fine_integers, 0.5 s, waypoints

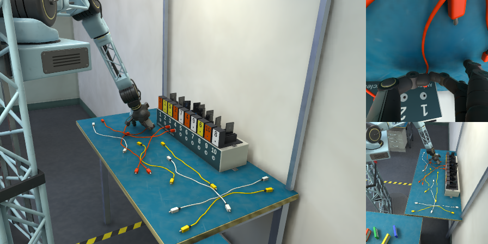R 791 253 821, 54 6 -84, 13 98 15, 0, tips 0 -5 150, 30 96 176, 0 12 164, -30 94 177. Camera -370 -868 1493, 74 56 -37, 61 -79 4
79057,25259,82137,2210,25707,1412,0,0,-545,15018,3034,9570,17632,0,1215,16375,-3034,9440,17669

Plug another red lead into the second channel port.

79104,25170,81620,2196,25701,1434,0,0,-606,15402,3034,9563,17638,0,-481,15127,-3034,9521,17584
